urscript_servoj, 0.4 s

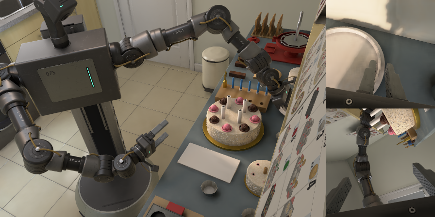R joints 68 -13 -111 66 25 40 -170, 364 320 961, -48 86 18, -36 0 -93, 110. L joints -6 107 -44 77 -15 -3 -42, 368 886 884, 42 49 -76, 76 -65 0, 17. Torso joints 673. Base. Camera 1135 226 1758, -74 10 -66, 22 97 -10
servoj([1.1948, -0.2333, -1.9319, 1.1433, 0.4429, 0.6951, -2.9647]) # right
rq_move(0) # right
servoj([-0.0997, 1.8589, -0.7596, 1.3516, -0.2636, -0.0591, -0.7322]) # left
rq_move(215) # left
set_torso([0.673])
set_base([0.000, 0.000, 0.0000])

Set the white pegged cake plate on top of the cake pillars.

servoj([-0.1166, 1.8284, -0.7314, 1.3280, -0.2694, -0.0653, -0.7525]) # left
set_base([0.000, 0.000, -0.0001])
